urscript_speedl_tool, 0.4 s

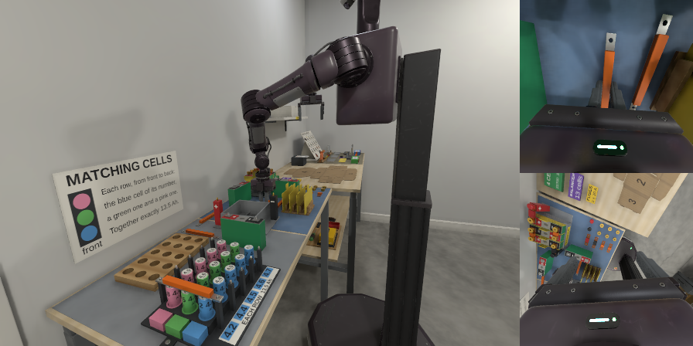R 283 3 1331, 0 100 0, 100 0 4, 110. L 0 391 1065, 0 100 0, 92 0 -39, 14. Base. Camera 407, -1 22 98, 100 5 0

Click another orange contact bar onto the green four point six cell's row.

speedl(in_tool([0.000, 0.000, 0.000, 0.00, 0.00, 0.00]), a=5) # right
rq_move(0) # right
speedl(in_tool([-0.001, 0.002, -0.038, 0.00, 0.00, 0.00]), a=5) # left
rq_move(255) # left
set_base([0.000, 0.000, 0.000])
